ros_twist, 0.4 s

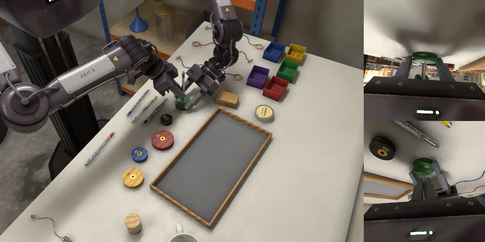R 418 127 858, 42 39 -82, -68 73 0, 7. L 424 133 818, -27 -75 -60, 94 -34 0, 54. Camera 846 -446 1571, -38 52 -77, 81 59 0

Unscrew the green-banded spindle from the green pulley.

right_twist: {linear: {x: 0.009, y: -0.006, z: 0.001}, angular: {x: 0.02, y: 0.01, z: 1.87}}
right_gripper: {position: 0.000}
left_twist: {linear: {x: 0.000, y: -0.001, z: 0.000}, angular: {x: 0.00, y: 0.00, z: 0.00}}
left_gripper: {position: 0.045}
